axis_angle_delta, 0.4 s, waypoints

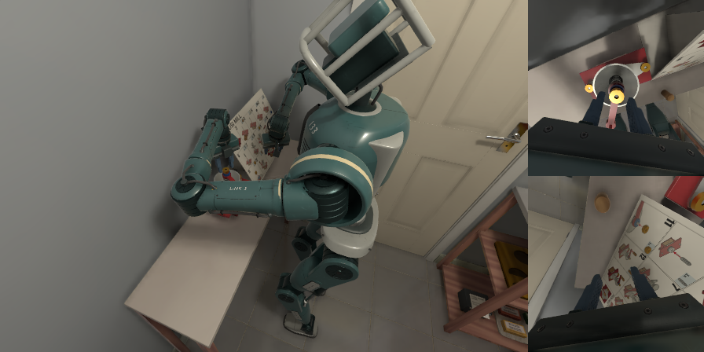R 326 -228 160, 23 -35 -91, 83 56 0, 51. L 435 1 218, 0 0 -100, -56 -83 0, 39. Base. Camera 44 593 839, 26 -67 -69, -93 -37 0

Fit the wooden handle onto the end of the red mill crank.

right position: -2.2 3.5 -2.1; rotation: -0.37 -0.18 -0.91 16.2
left position: -1.0 6.9 2.3; rotation: -0.31 -0.39 0.87 4.9
base: 0.0 0.0 0.0
